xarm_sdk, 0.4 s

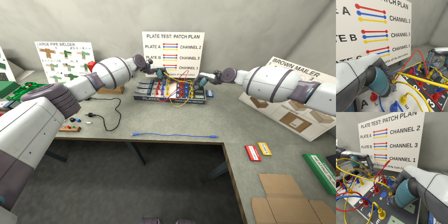R 855 -147 847, -11 61 -79, 98 19 1, 0, tips 24 44 153, 25 70 155, 9 56 79. L 917 35 848, -26 -56 -79, -92 39 2, 0, tips 21 -46 152, 25 -72 154, 9 -56 78. Base. Camera 219 3 1353, 63 3 -77, 4 -100 0
right.set_servo_cartesian([855.0, -147.2, 846.8, 179.0, -38.2, 101.8])
right.set_gripper_position(0)
right.move_thumb(23.6, 44.0, 153.0)
right.move_index(25.0, 69.6, 155.1)
right.move_middle(8.5, 56.2, 78.5)
left.set_servo_cartesian([917.4, 35.3, 848.1, 178.2, -38.1, -111.8])
left.set_gripper_position(0)
left.move_thumb(21.5, -46.4, 151.9)
left.move_index(25.1, -71.8, 154.2)
left.move_middle(9.0, -55.9, 78.3)
base.move(0.0, 0.0, 0.0)

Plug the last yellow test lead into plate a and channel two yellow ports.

right.set_servo_cartesian([855.8, -146.2, 849.7, 179.4, -38.0, 101.5])
right.set_gripper_position(1)
right.move_thumb(24.8, 67.0, 144.1)
right.move_index(28.7, 45.6, 145.0)
right.move_middle(8.5, 55.8, 78.5)
left.set_servo_cartesian([917.4, 34.4, 851.1, 177.8, -38.0, -111.6])
left.move_thumb(24.3, -66.3, 144.4)
left.move_index(28.1, -50.5, 145.9)
left.move_middle(9.0, -55.8, 78.3)
base.move(0.1, 0.0, 0.0)
